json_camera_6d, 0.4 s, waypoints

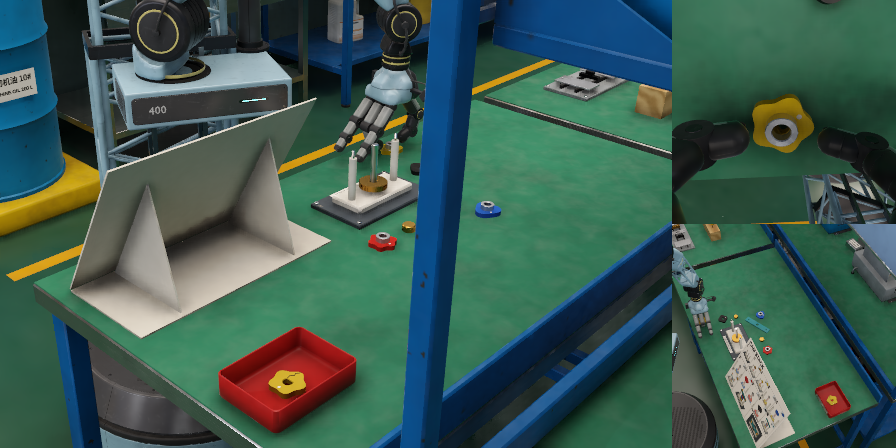R 121 -180 1969, -4 89 46, -75 28 -60, 50, tips 0 -38 159, 30 120 161, 0 36 162, -30 125 157. Base. Camera 1640, 2 -88 -47
{"arm": {"position": [0.121, -0.180, 1.969], "rotation": [0.663, 0.369, -0.652, -0.748, 0.282, -0.601], "gripper": 0.050, "thumb": [0.000, -0.038, 0.159], "index": [0.030, 0.120, 0.161], "middle": [0.000, 0.036, 0.162], "ring": [-0.030, 0.125, 0.157]}, "base": [0.000, 0.000, 0.000]}

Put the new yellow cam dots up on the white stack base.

{"arm": {"position": [0.121, -0.172, 1.973], "rotation": [0.663, 0.369, -0.652, -0.748, 0.282, -0.601], "gripper": 0.051, "thumb": [0.000, -0.038, 0.159], "index": [0.030, 0.125, 0.157], "middle": [0.000, 0.036, 0.162], "ring": [-0.030, 0.124, 0.157]}, "base": [0.000, 0.000, 0.000]}
